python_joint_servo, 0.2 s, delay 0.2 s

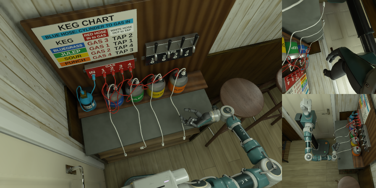R joints 25 76 -43 92 -22 75 -56, 453 -235 1048, 45 86 24, -60 49 -64, 31, tips 15 24 124, 24 70 126, 6 70 125, -10 40 66, -22 39 59. Torso joints 759. Base. Camera 129 40 2057, 42 -5 -91, -11 -99 0
arm.servo_j([0.430, 1.324, -0.748, 1.605, -0.382, 1.316, -0.976])
arm.gripper.move(0.031)
arm.move_thumb(0.015, 0.024, 0.124)
arm.move_index(0.024, 0.070, 0.126)
arm.move_middle(0.006, 0.070, 0.125)
arm.move_ring(-0.010, 0.040, 0.066)
arm.move_little(-0.022, 0.039, 0.059)
torso.move(0.759)
base.move(0.000, 0.000, 0.000)

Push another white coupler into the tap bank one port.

arm.servo_j([0.248, 1.304, -0.863, 1.637, -0.237, 1.416, -1.169])
arm.move_index(0.023, 0.069, 0.125)
arm.move_ring(-0.010, 0.041, 0.065)
arm.move_little(-0.021, 0.039, 0.059)
